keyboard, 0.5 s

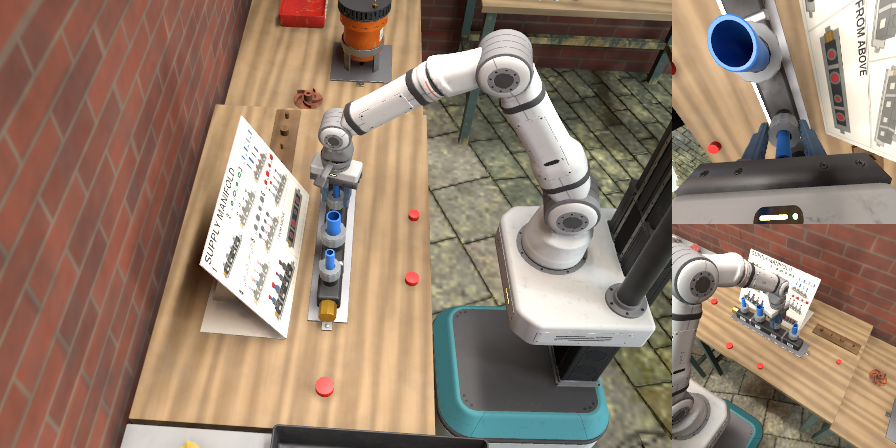R 8 1171 1020, 0 100 0, -95 0 30, 42. Base. Camera 1276, 1 78 63, 100 -1 0

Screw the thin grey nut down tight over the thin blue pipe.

> d1 s1 e60 x6
